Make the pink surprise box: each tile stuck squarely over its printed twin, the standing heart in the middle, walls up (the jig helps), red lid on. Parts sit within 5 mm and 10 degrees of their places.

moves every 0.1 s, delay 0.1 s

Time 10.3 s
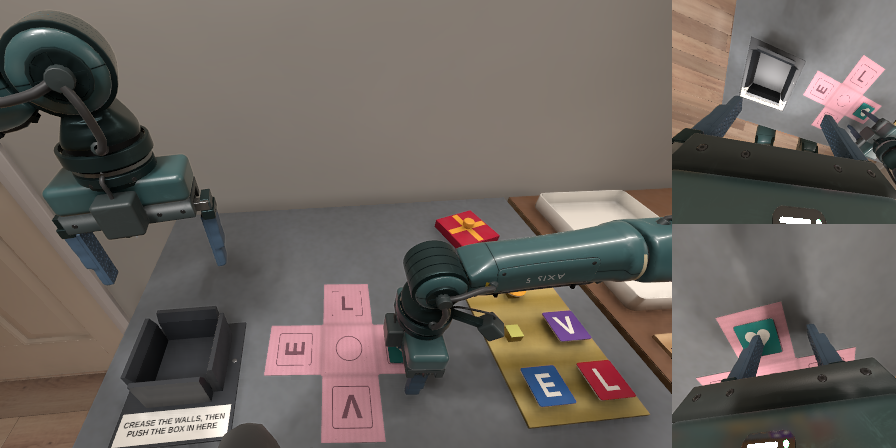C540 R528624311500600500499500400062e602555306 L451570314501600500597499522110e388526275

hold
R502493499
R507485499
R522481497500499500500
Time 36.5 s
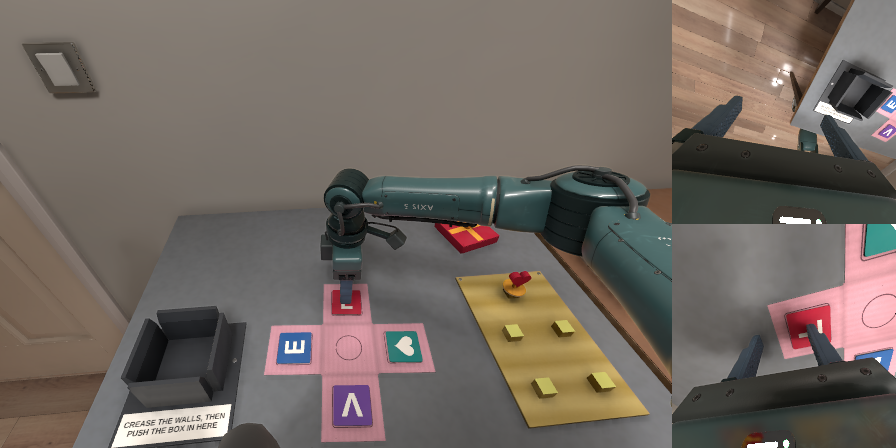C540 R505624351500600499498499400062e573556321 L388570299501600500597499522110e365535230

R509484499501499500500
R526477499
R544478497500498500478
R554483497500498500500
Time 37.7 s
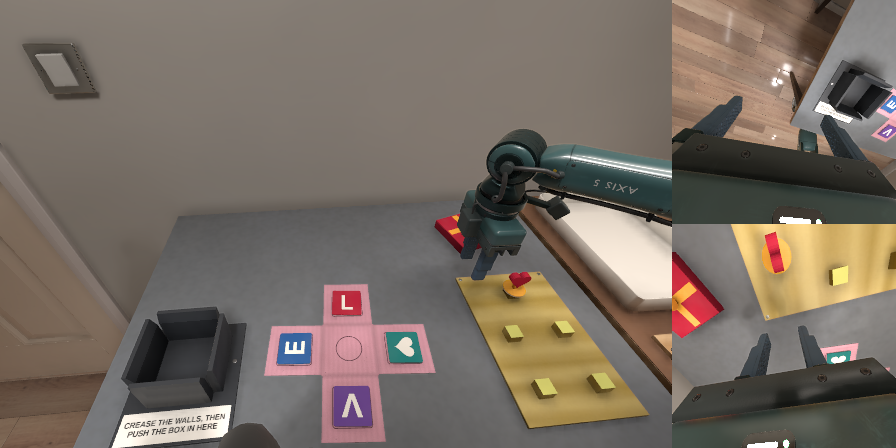C540 R568605346500600500506501400040e618544290 L388570299501600500597499522110e365535230

R553494498499498499500
R538504499
R520513499500499500500
R508512499
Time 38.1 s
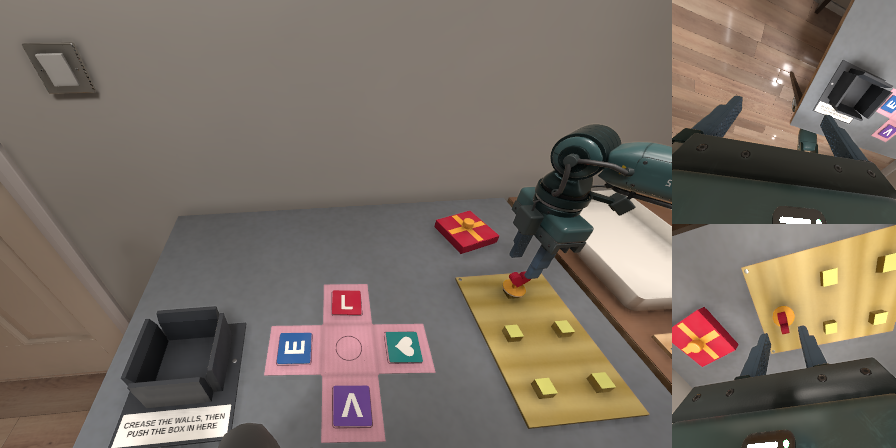C540 R584606345500600500509500400040e623543281 L388570299501600500597499522110e365535230

R502506500
hold
hold
hold
R499509500500501500500
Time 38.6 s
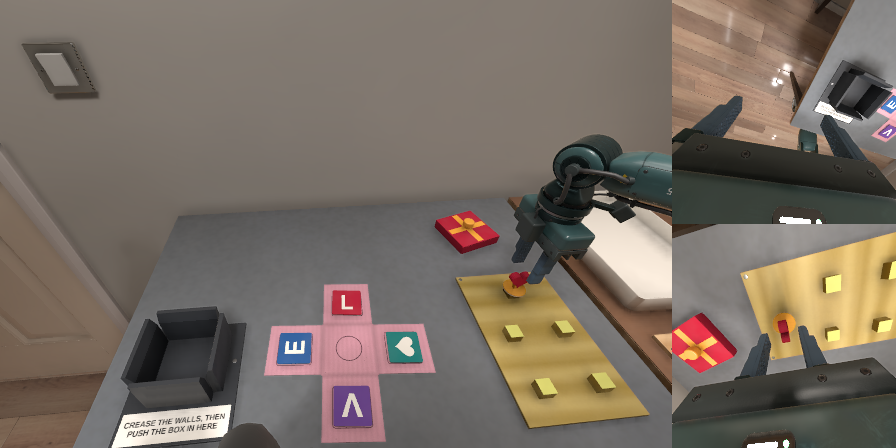C540 R585608345500600500509500400040e623543281 L388570299501600500597499522110e365535230

R499518500500502500488
R499521500500502500500
R499519499
R500512499500501500500
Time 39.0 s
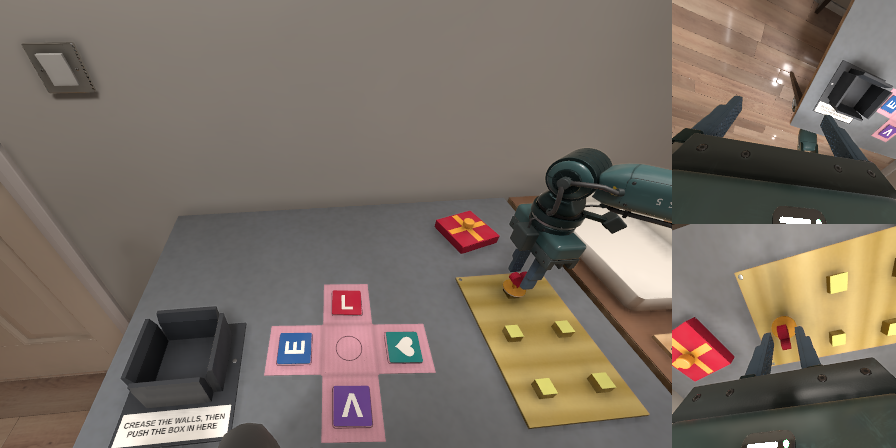C540 R585615345500600500507500400028e623545282 L388570299501600500597499522110e365535230

R500506500
hold
hold
R500499500500500500480
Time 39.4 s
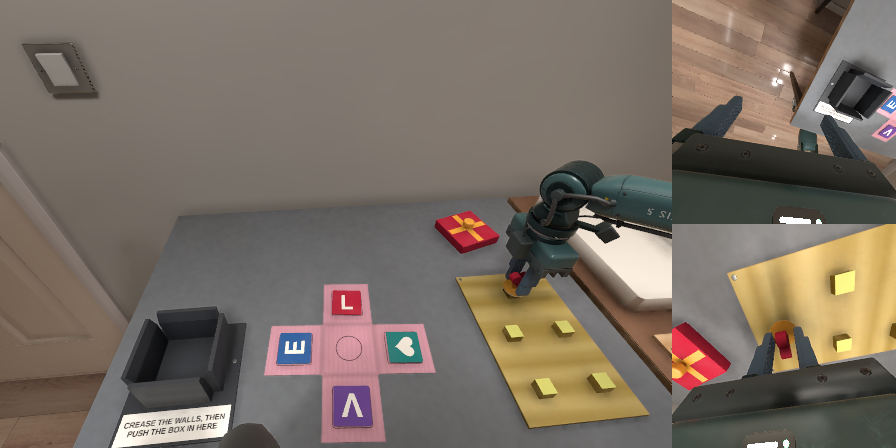C540 R585617345500600500506500400028e623545283 L388570299501600500597499522110e365535230

hold
hold
hold
hold
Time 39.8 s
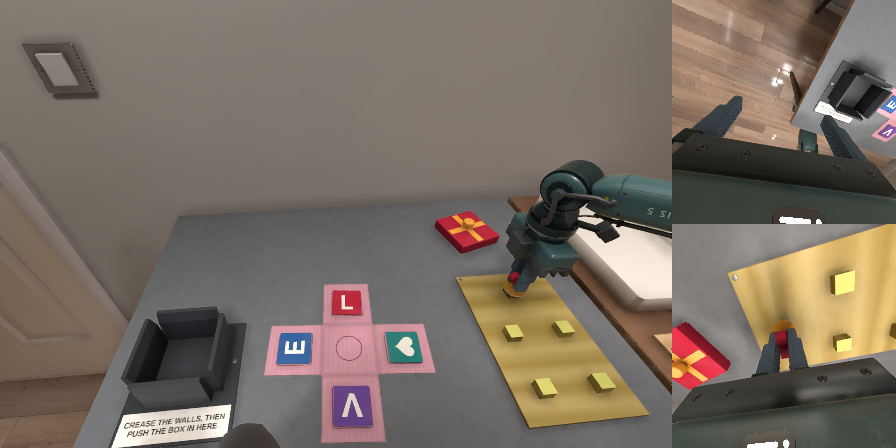C540 R585617345500600500506500400012e623545282 L388570299501600500597499522110e365535230

hold
R496490499
R490482497
R473484491
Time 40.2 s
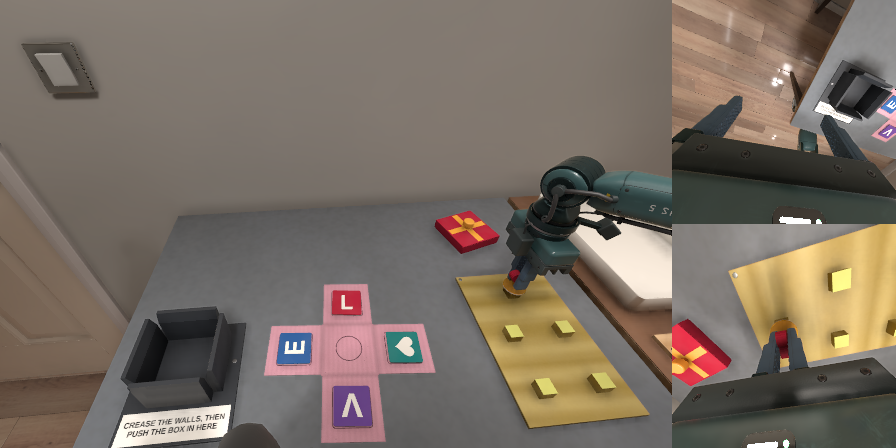C540 R582613345500600500506500400012e623544282 L388570299501600500597499522110e365535230

R455492484500501500500
R445498482e488500521
R443502481500501500500e484501525
R443502481500502500500
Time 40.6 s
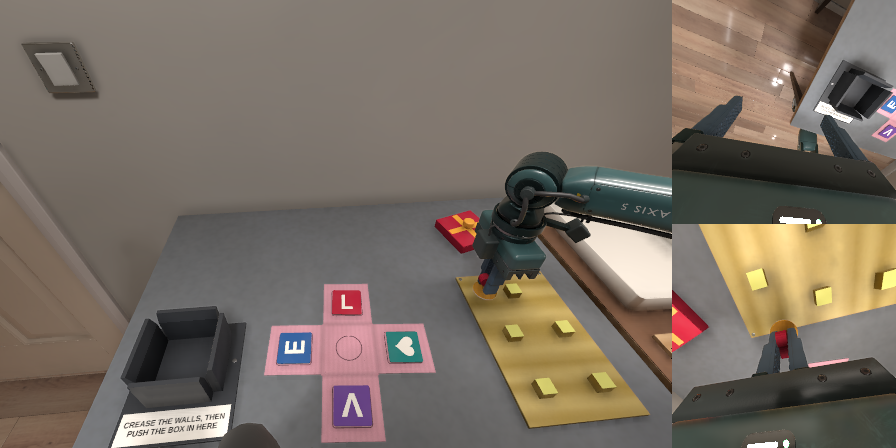C540 R560611337501600500505500400012e618545291 L388570299501600500597499522110e365535230

R443503480
R443503480499501501500
R443503480499502500500
R443503480500502500500
